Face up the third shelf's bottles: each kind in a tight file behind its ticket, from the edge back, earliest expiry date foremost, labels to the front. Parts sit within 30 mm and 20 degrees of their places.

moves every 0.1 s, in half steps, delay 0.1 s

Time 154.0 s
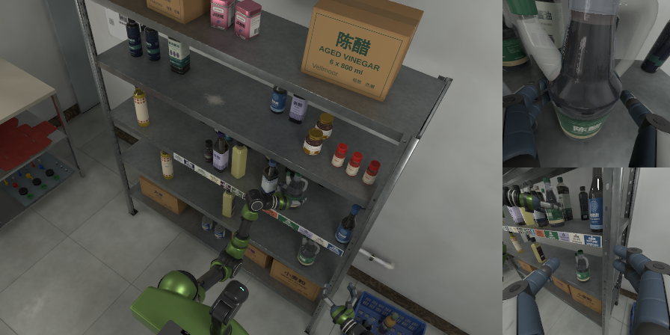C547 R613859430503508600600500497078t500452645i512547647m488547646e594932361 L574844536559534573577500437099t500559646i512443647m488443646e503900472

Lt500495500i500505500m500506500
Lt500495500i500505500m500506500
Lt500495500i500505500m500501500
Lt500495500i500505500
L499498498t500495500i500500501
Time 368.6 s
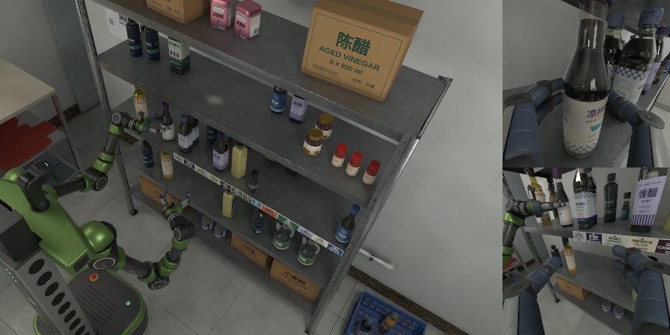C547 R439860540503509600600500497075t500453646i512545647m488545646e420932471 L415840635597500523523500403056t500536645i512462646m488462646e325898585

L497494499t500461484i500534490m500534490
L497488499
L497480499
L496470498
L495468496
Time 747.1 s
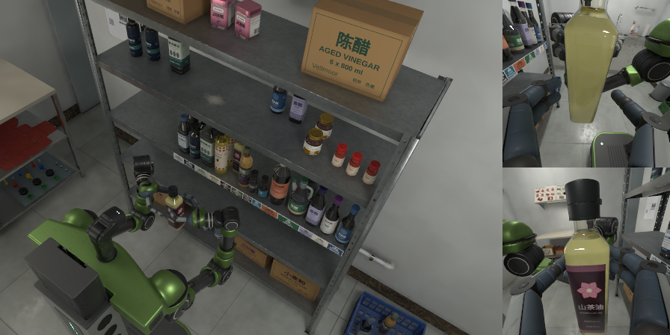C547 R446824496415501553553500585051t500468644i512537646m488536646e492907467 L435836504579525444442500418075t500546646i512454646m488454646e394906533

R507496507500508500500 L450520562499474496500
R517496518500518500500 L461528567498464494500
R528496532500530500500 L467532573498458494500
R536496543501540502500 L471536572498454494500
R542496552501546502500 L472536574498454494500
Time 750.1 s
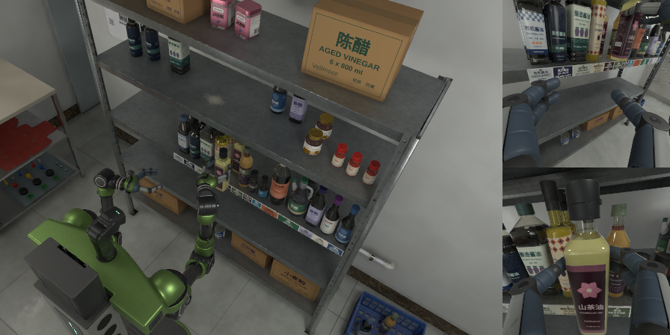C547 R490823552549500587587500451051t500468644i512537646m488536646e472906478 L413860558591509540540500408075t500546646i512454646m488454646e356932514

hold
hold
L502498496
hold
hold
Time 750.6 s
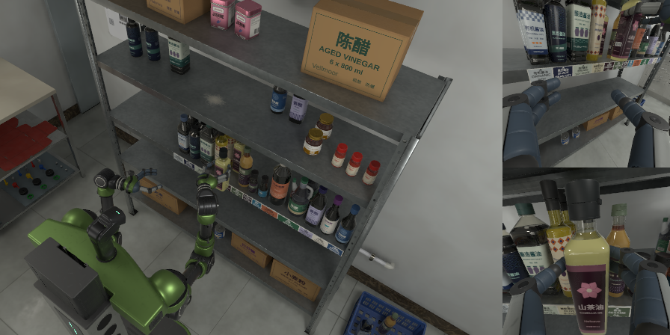C547 R489823552549500587587500451051t500468644i512537646m488536646e472906478 L413860558591509540540500408075t500546646i512454646m488454646e356932514

hold
R505496504
R509496513
R518494527
R523492538
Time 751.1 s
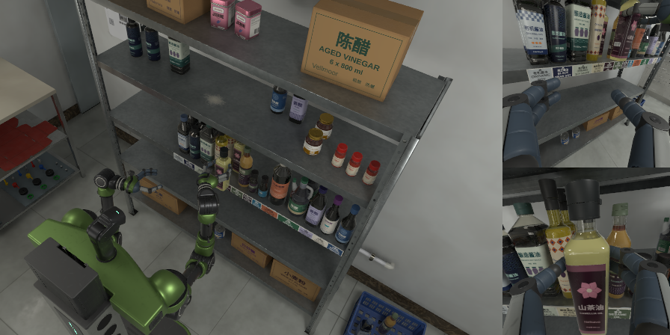C547 R490823554549501587587500451051t500468644i512537646m488536646e472906478 L413860558591509540540500408075t500546646i512454646m488454646e356932514

R526494543
R526500543
R523508535
R518514527
R513516516
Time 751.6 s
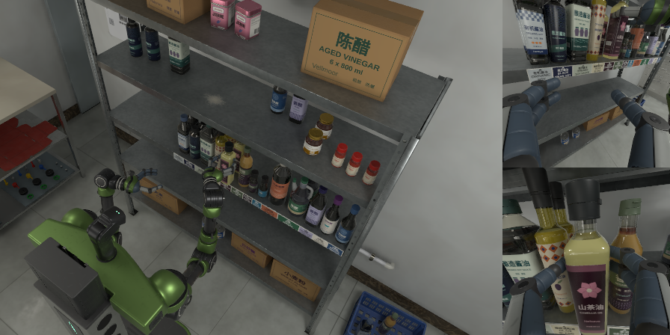C547 R496824563549501587587500451051t500468644i512537646m488536646e474904479 L413860558591509540540500408075t500546646i512454646m488454646e356932514

R506516508
R503510501
R501504497
R499498496
R499498496t500528490i500473493m500473493
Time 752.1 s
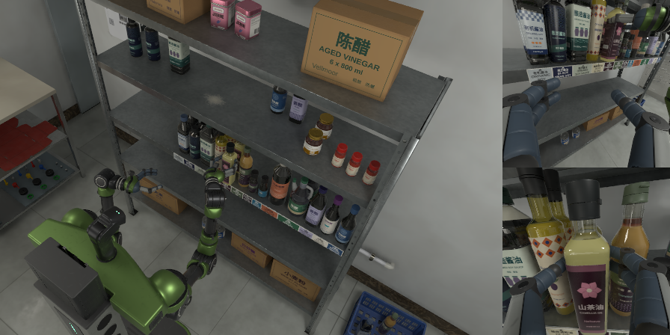C547 R497827565549500587587500451051t500468644i512537646m488536646e474906477 L413860558591509540540500408075t500546646i512454646m488454646e356932514

Rt500510498i500491499m500490499
Rt500499500i500501500m500501500
Rt500498500i500502500m500502500
Rt500498500i500503500m500503500
Rt500497500i500504500m500504500
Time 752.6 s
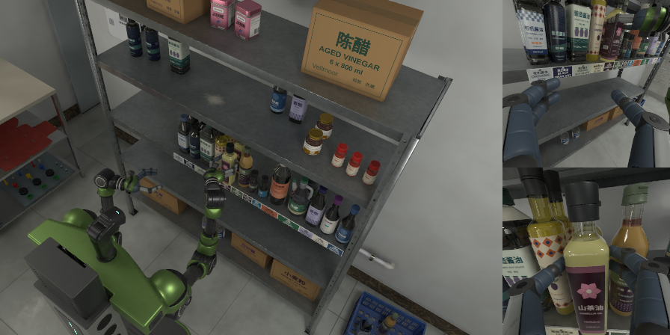C547 R497827565549500587587500451057t500465645i512539646m488539646e474906477 L413860558591509540540500408075t500546646i512454646m488454646e356932514

Rt500490500i500506500m500507500
Rt500489501i500504500m500504500
Rt500493501i500502500
hold
Rt500501500
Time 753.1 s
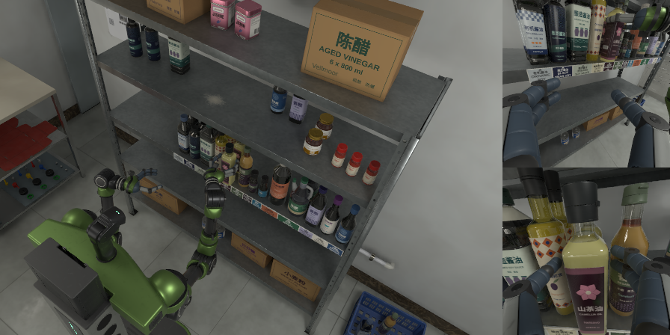C547 R497827565549500587587500451072t500455645i512543646m488543647e474906477 L413860558591509540540500408075t500546646i512454646m488454646e356932514

hold
hold
hold
hold
R502498496
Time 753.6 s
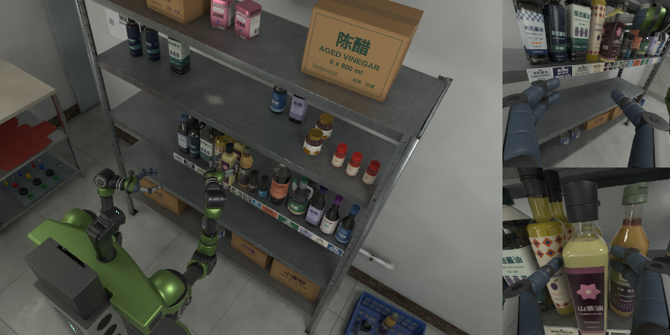C547 R497827565549500587587500451071t500456645i512543646m488543647e474907477 L413860558591509540540500408075t500546646i512454646m488454646e356932514

hold
hold
R495498489
R490498478
R480498463
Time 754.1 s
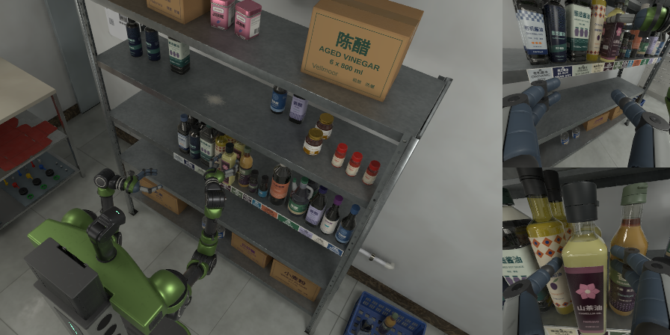C547 R496827564549500587587500451071t500456645i512543646m488543647e474907477 L413860558591509540540500408075t500546646i512454646m488454646e356932514

R475500452
R474506450500502500500
R477512458t500504500i500496500m500496500
R487520473500504500500t500512500i500488500m500488500
R493526486t500512500i500488500m500488500
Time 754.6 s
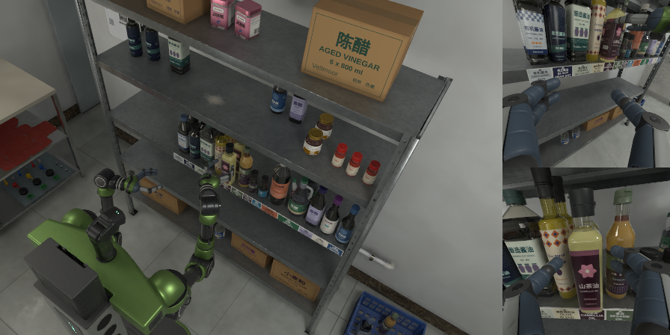C547 R492828556549500587587500451068t500457645i512542646m488542647e472910475 L413860558591509540540500408075t500546646i512454646m488454646e356932514

R498530494503504501500t500512500i500488500m500488500
R498532497503504501500t500512500i500488500m500488500
R499532498500504500500t500512500i500488500m500488500
R499532498500504500500t500505500i500495500m500495500
R501530497500504500500t500510497i500492498m500492498
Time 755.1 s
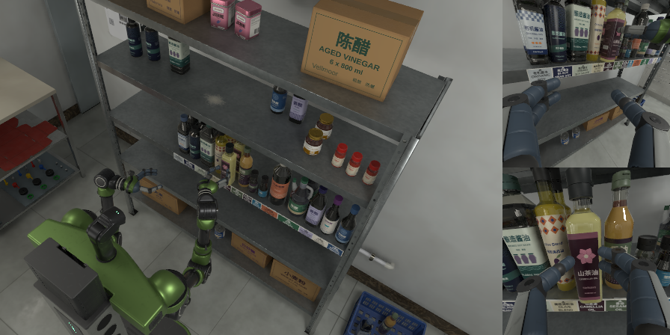C547 R491835555552500586586500448031t500476645i512524647m488524647e469916471 L413860558591509540540500408075t500546646i512454646m488454646e356932514

R501532497500504500500t500503500i500497500m500497500
R501530497500504500500t500510497i500493498m500492498
R499532498500504500500t500521491i500483494m500483494
R499532498500504500500t500502500i500498500m500498500
R499532498500504500500t500510497i500491498m500491498
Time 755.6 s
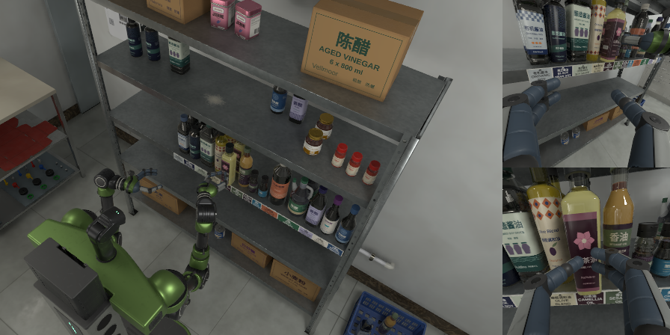C547 R491842555554500584584500446002t500492640i512511643m488511643e466921466 L413860558591509540540500408075t500546646i512454646m488454646e356932514

R499532498500504500500t500487506i500508504m500508504
R498532497500504500500
R499532496500504500500
R501532497500504500500
R501532497500504500500
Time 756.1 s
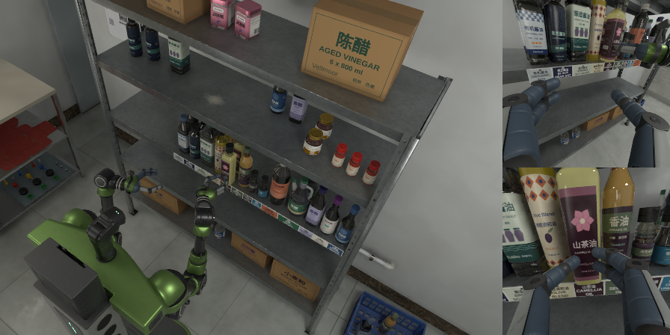C547 R491850555557500582582500443019t500481645i512517647m488517647e463926460 L413860558591509540540500408075t500546646i512454646m488454646e356932514

R499532498500504500500
R500530500501504502500
R502526503501504502500
R507520507
R512512514
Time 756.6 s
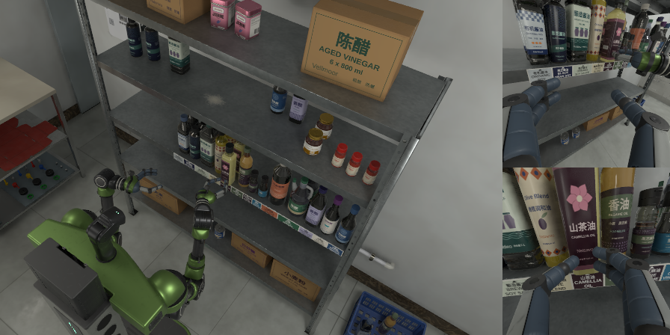C547 R491856556559500581581500441020t500481646i512518647m488518647e461929456 L413860558591509540540500408075t500546646i512454646m488454646e356932514

R516506521
R518502524
R519500526
R521500524
R521498524
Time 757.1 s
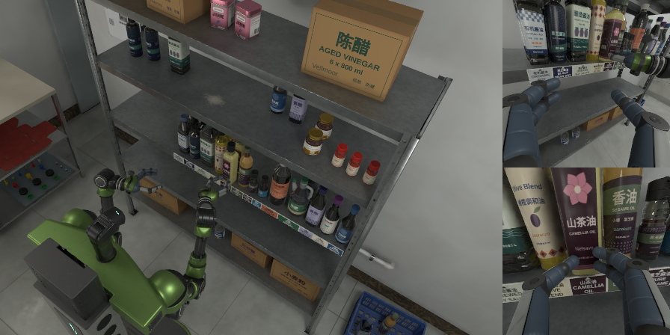C547 R494857561559500581581500441020t500481646i512518647m488518647e463928458 L413860558591509540540500408075t500546646i512454646m488454646e356932514

R518498524
R515498519
R511498512
R506498506
hold
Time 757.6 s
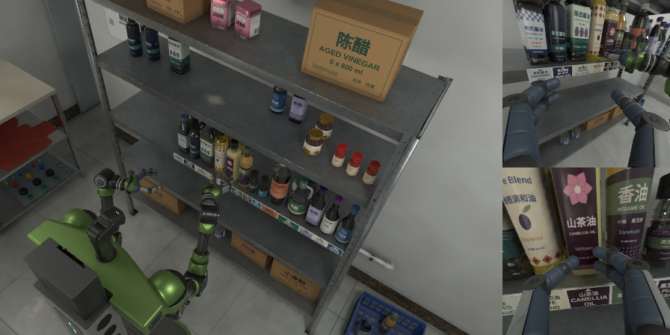C547 R497857565559500581581500441020t500481646i512518647m488518647e464926460 L413860558591509540540500408075t500546646i512454646m488454646e356932514

hold
hold
R493498490
R486494478
R472486458
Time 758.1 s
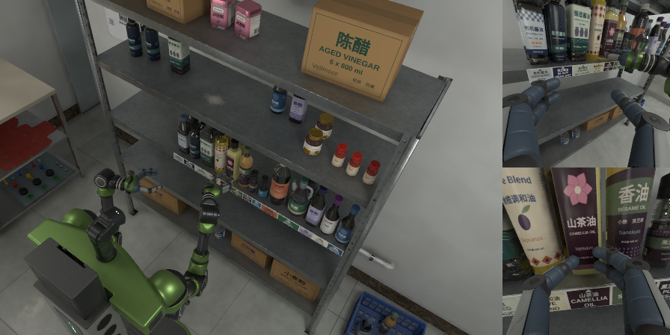C547 R497857565559500581581500441020t500481646i512518647m488518647e464926460 L413860558591509540540500408075t500546646i512454646m488454646e356932514

R460476440
R448472422502500499500
R441476412t500496500i500504500m500504500
R448486422t500488500i500513500m500513500
R460492440t500480500i500520500m500520500
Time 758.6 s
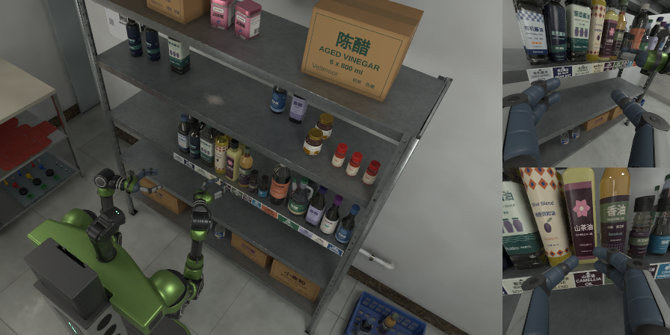C547 R487853551559499581581500441024t500479646i512519647m488519647e460929456 L413860558591509540540500408075t500546646i512454646m488454646e356932514

R478498467t500475500i500526500m500526500
R491498482t500473500i500528500m500528500
Rt500478500i500523500m500523500
Ri500514499m500514499
hold
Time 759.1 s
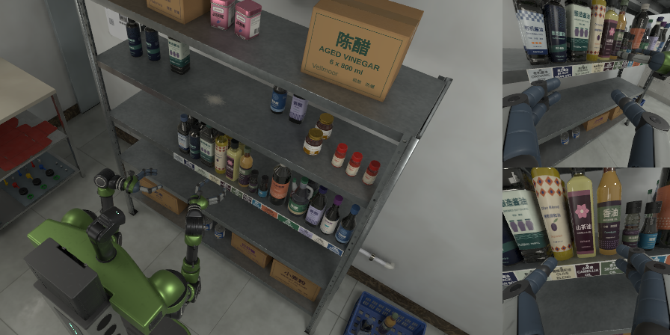C547 R483853545559499581581500441096t500443646i512556647m488556647e458931454 L413860558591509540540500408075t500546646i512454646m488454646e356932514

hold
hold
hold
hold
hold
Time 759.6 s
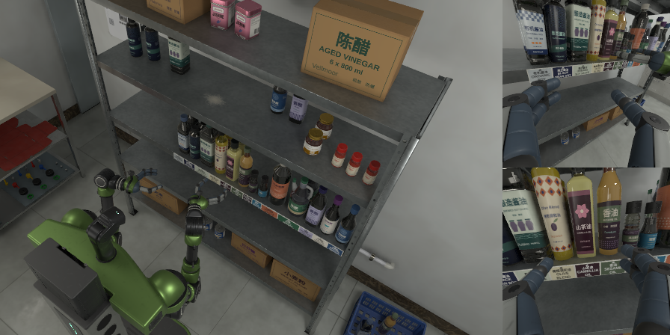C547 R483853545559499581581500441099t500441646i512558646m488558646e458931454 L413860558591509540540500408075t500546646i512454646m488454646e356932514

hold
hold
hold
hold
hold
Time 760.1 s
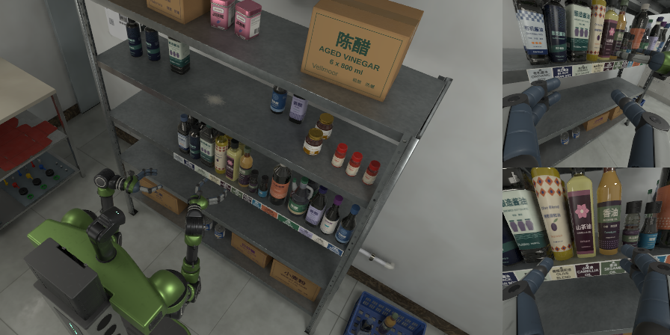C547 R483853545559499581581500441100t500441646i512558646m488558646e458931454 L413860558591509540540500408075t500546646i512454646m488454646e356932514

done
